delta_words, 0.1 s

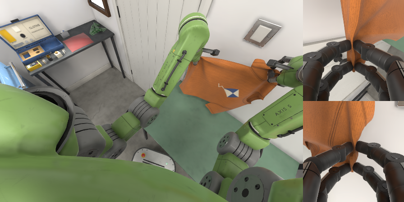R 488 325 312, 39 65 65, 29 -76 58, 0, tips 18 -6 147, 18 9 147, -18 5 148, -18 -11 147. L 213 374 462, 38 75 54, -33 66 -68, 0, tips 19 6 147, 18 -10 148, -18 -7 148, -18 9 147. Base. Camera 1565, 0 87 49, 100 0 0

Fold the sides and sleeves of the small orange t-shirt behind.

R right 4 up 7 near 3 tipaway 1 cw 3t501530481i500459471m500458468r500541472 L right 12 up 7 away 11 tipaway 1 cw 3 tipleft 1t499471481i500543470m500541469r500460472 B500500500
